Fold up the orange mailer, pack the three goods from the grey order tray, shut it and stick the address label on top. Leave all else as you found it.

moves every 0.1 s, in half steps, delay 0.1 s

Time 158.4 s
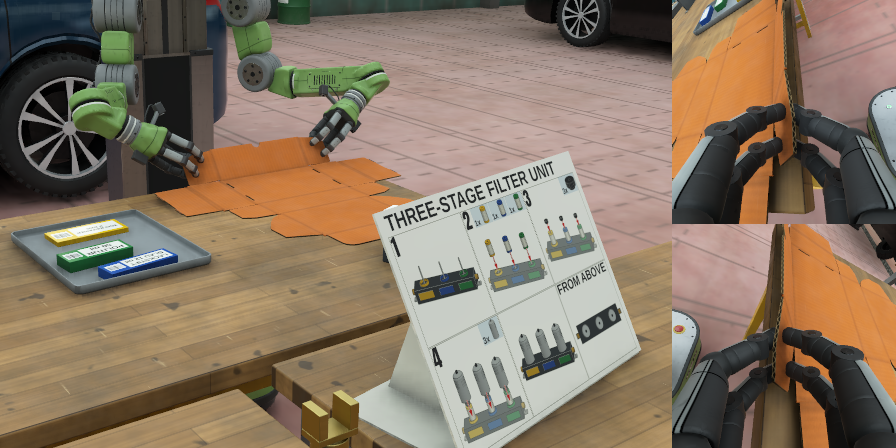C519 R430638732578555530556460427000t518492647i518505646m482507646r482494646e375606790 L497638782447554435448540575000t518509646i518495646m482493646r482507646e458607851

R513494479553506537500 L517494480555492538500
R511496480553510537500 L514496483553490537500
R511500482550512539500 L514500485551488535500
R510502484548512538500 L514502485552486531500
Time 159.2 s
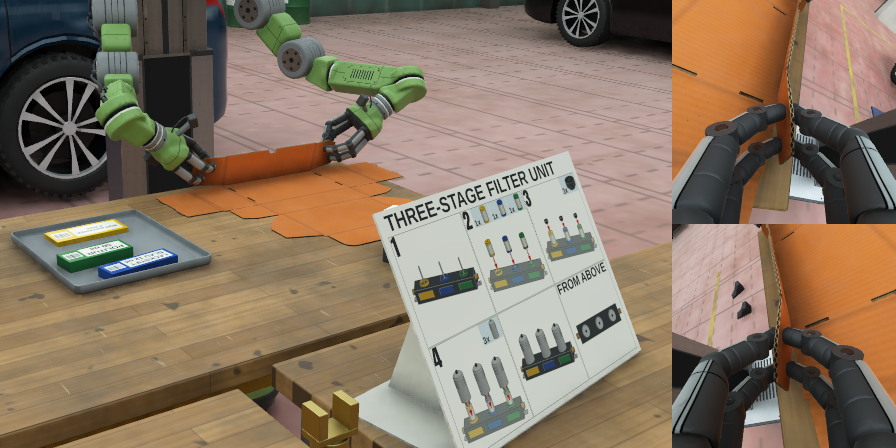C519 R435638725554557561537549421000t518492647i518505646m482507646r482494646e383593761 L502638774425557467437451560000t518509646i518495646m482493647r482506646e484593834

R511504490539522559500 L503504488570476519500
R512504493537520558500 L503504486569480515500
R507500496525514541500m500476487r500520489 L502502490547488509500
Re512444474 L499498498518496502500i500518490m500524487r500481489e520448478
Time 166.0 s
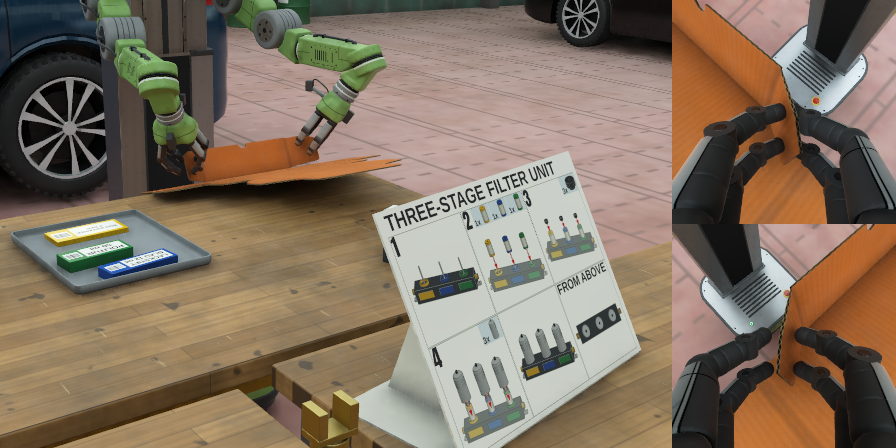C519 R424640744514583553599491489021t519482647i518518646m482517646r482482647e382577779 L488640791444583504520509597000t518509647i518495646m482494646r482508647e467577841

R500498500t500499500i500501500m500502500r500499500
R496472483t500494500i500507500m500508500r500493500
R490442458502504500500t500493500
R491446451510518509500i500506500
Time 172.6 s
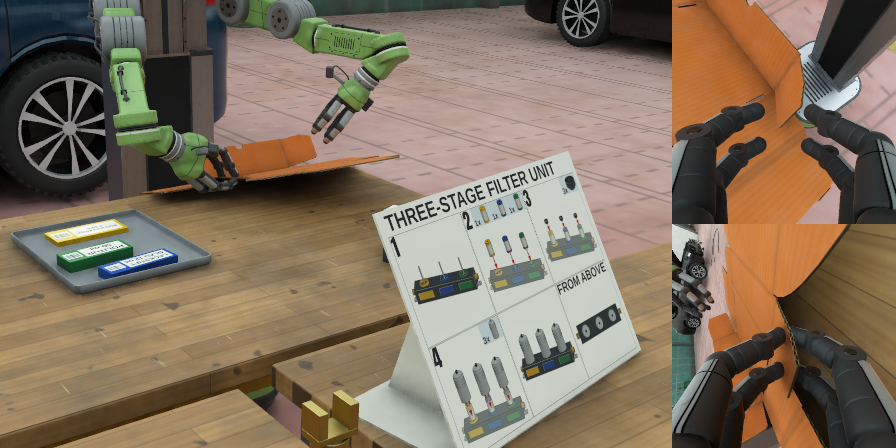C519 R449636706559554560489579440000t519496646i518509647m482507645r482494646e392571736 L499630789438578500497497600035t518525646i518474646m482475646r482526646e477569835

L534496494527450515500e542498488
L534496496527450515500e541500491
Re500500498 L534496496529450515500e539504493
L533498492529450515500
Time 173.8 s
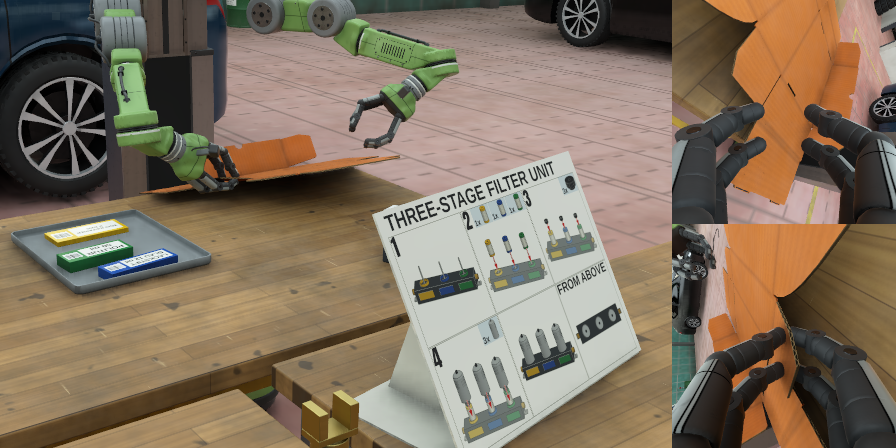C519 R449636706559554560489579440000t519496646i518509647m482507645r482494645e392571736 L522627772428561467431433526035t518525646i518474646m482475646r482526646e502566827

L513554454510480502500
L505550470
hold
hold
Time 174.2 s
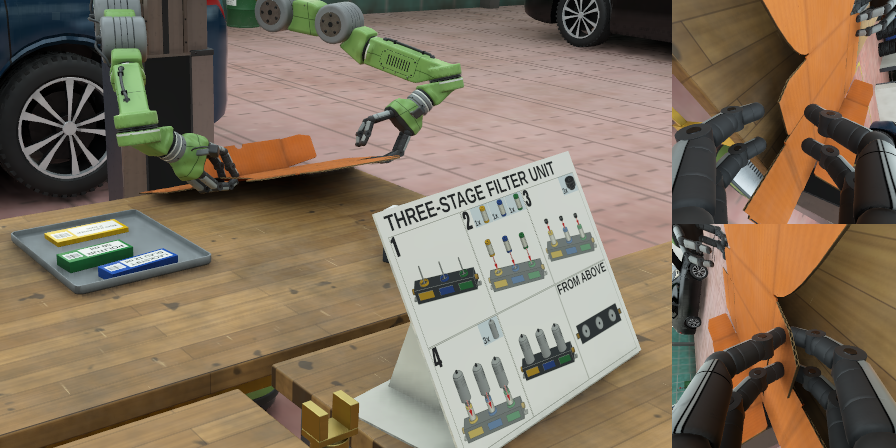C519 R449636706559554560489579440000t519496646i518509647m482507645r482494645e392571737 L526635763431561461432427507035t518526646i518474646m482475646r482526646e506570823

hold
hold
hold
hold
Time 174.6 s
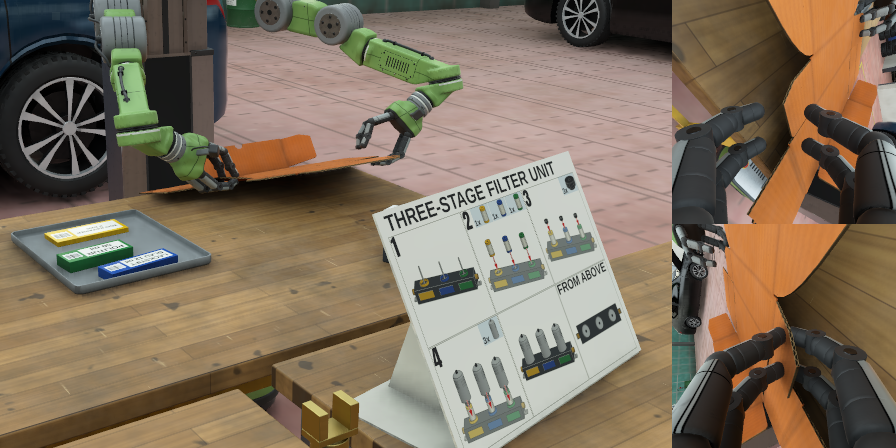C519 R449636706559554560490579440000t519496646i518509647m482507645r482494645e392571736 L526635763432562461431428507035t518526646i518474646m482475646r482526646e506570823

R498498501 L498498501
hold
Rt500520489i500465478m500473484
hold
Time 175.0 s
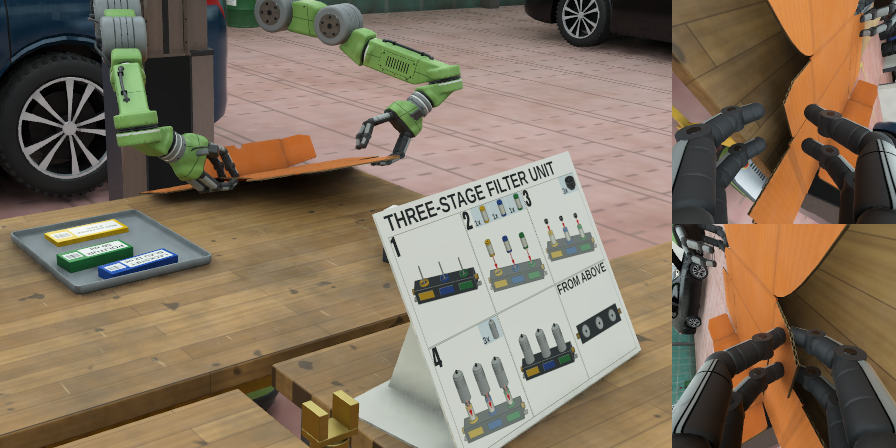C519 R449636706559554560489579440000t519496646i518509647m482507645r482494645e392571736 L526635763432562461431428507035t518526646i518474646m482475646r482526646e505570823

L496500501500500502500
Re500498498 L482508489502500509500e502512490
L466520477505500514500
L457518473503500511500
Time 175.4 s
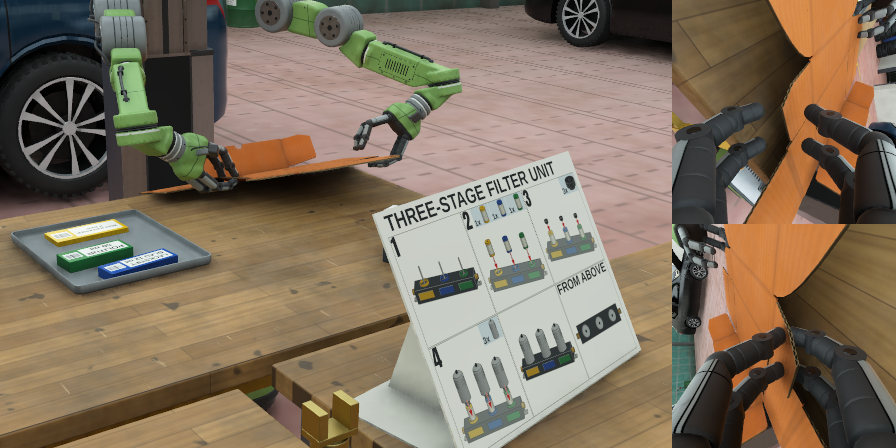C519 R449636706559554560489579440000t519496646i518509647m482507645r482494645e392571736 L524637761429559461434425507035t518526646i518474646m482475646r482526646e506571823

L461506474
L469500482
L482496491t500499500i500501500m500501500r500499500
L492498498497500503500t500496500i500504500m500504500r500496500
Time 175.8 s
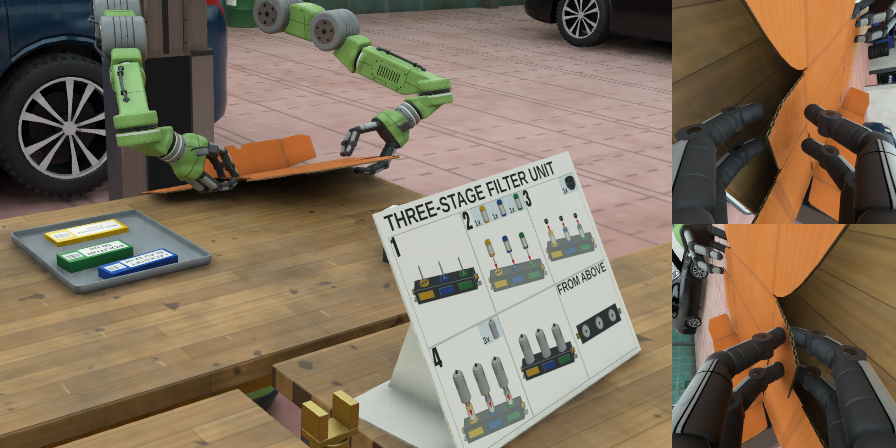C519 R449636706559554560490579440000t519496646i518509647m482507645r482494645e392571736 L517638756427557462436423506035t518526646i518474646m482475646r482526646e503573820

L498500500498502508500
L501500502499502506500t500496500i500504500m500504500r500496500
Lt500496500i500504500m500504500r500496500
L497498503t500496500i500504500m500504500r500496500
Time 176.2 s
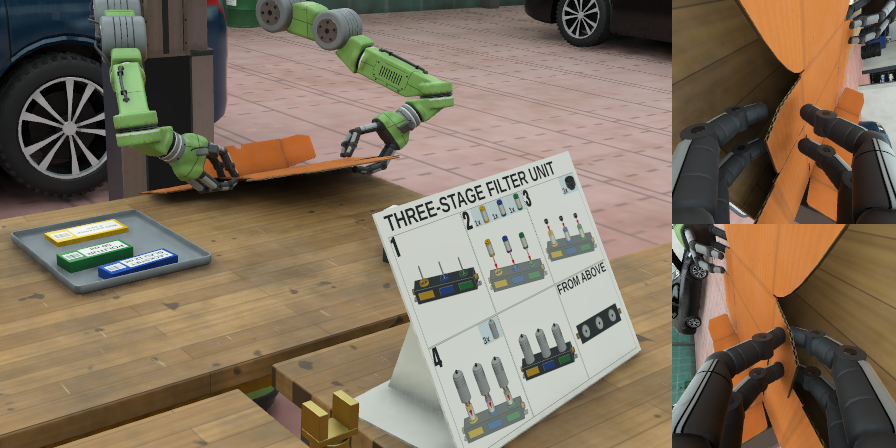C519 R449636706559554560489579440000t519496646i518509647m482507645r482494645e392571736 L517639756425554462439421507027t518521646i518478646m482479646r482522646e505573819

Lt500496500i500504500m500504500r500496500
Lt500496500i500504500m500504500r500496500
Lt500496500i500504500m500504500r500496500
Lt500496500i500504500m500504500r500496500
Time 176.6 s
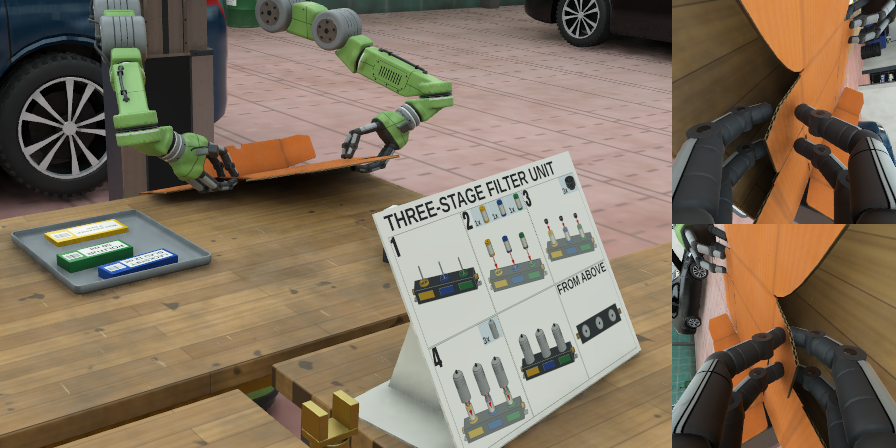C519 R449636706559554560490579440000t519496646i518509647m482507645r482494645e392571736 L517638756425554462439421507017t518516646i518483646m482484646r482517646e505573819

Lt500496500i500504500m500504500r500496500
Lt500496500i500504500m500504500r500496500
Lt500496500i500504500m500504500r500496500
Lt500496500i500504500m500504500r500496500
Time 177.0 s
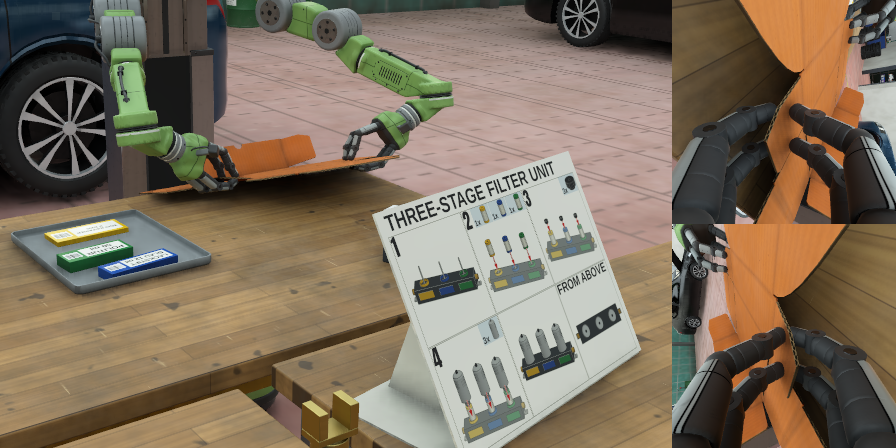C519 R449636706559554560489579440000t519496646i518509647m482507645r482494645e392571736 L517638756425554462439421507008t518511646i518487646m482488646r482513646e505573819

Lt500496500i500504500m500504500r500496500
Rt500521487i500464476m500472483r500530480 Lt500501500i500504500m500505500r500496500
R497500503489500495500t500528481i500456465m500463473r500539470e493522521 L497494503490500491500i500505500m500499500r500495500e480520516
R497502505473500485500t500529480i500455463m500462472r500540468e481552555 L493488504478498480500t500498499i500502499m500503499r500498499
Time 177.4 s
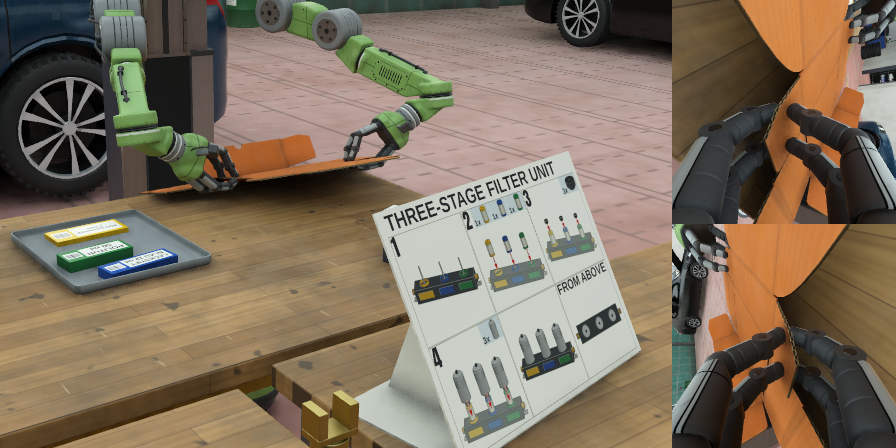C519 R449636706559554560490579439000t519496646i518509647m482507645r482494645e392571736 L517638756425554462439421508004t518510647i518490647m482491647r482509647e505573819

R493500513464502479500 L489486510470498472500t500486494i500518491m500519491r500482491e437546548
R492496517462504477500 L487486511466498471500t500475486i500533478m500534478r500467478
R496500509462502477500 L493494502465498475500t500470480i500543467m500542467r500458467
R505504495463500475500 L504502491464500479500t500473482i500542467m500540469
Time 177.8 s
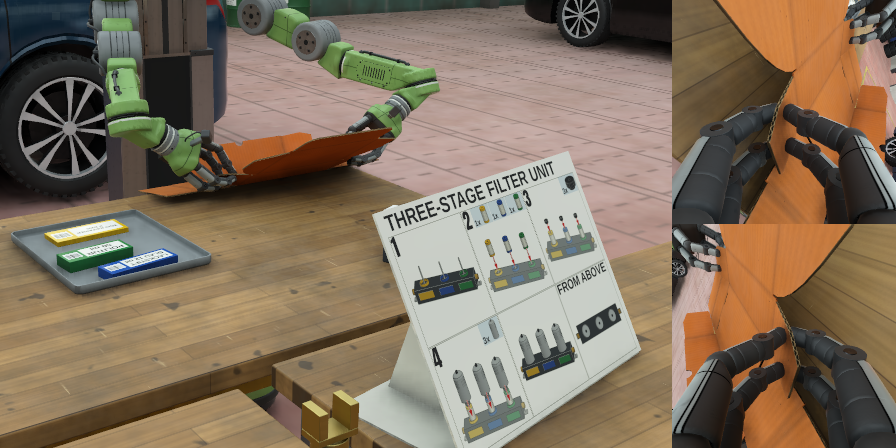C519 R448636708568558545499563422000t519496646i518509647m482507645r482494645e387581750 L515636757437558448424439522000t518505645i518492646m482494645r482508646e492582828

R510510486466498471500 L510508484463504481500
R510512484469494468500 L512510482462508480500
R507510489466488463500 L510508486456512479500m500539470
R504504491458482459500 L506504491446518475500
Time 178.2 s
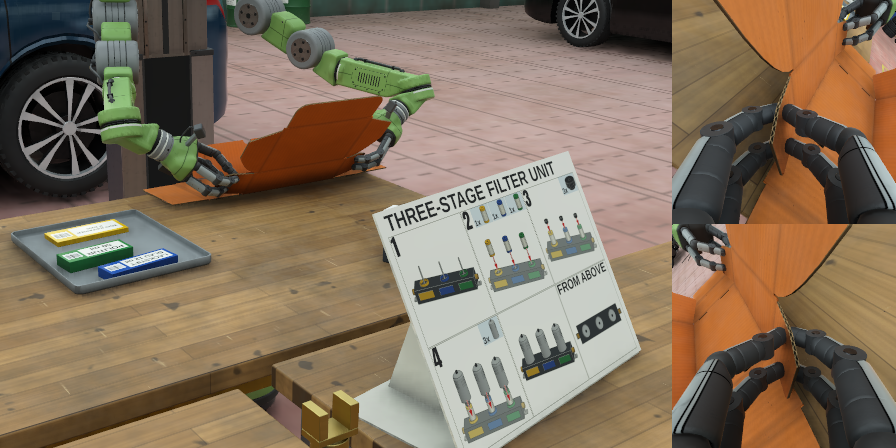C519 R450637704579551535513542410000t519497646i518509647m482507645r482494645e384587756 L518637753443551436418459540000t519504644i518492646m482494645r482507645e488587832

R504502493453478458500 L505502495443522472500
R506502491451476457500 L508502494444524468500
R507506489450476461500 L508504492446524466500
R507506489449478463500 L507506489449524463500
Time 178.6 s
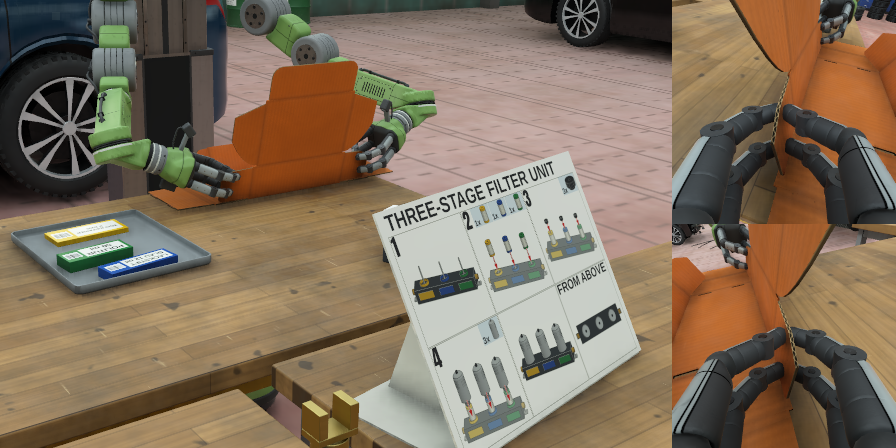C519 R452638702587536535536503407000t519497646i518509647m482507645r482494645e383590753 L519638751441536428422497563000t519504644i518492646m482495645r482507645e492591832

R501508496446476466500 L503508497452524460500
R494510507444474470500t499527482i500455464 L494508507453526458500
R493512511440472475500 L491510510456528454500
R494512509437472479500 L494510509459528449500
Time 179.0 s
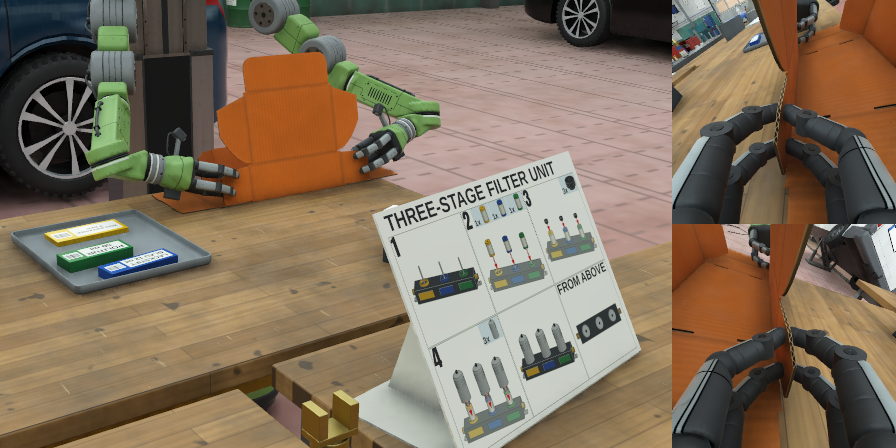C519 R451638702588528538547458422000t519497646i518509646m482506645r482494645e384591748 L519638751436527428441542569000t519504644i518492645m482495645r482507645e496592830

R497510505465486490500 L497510505480514471500
R500504500505504503500 L500504500505496503500
R502500500530516511500 L500500500521484524500i500540470m500538471
R502500500536520515500 L498498500525480531500
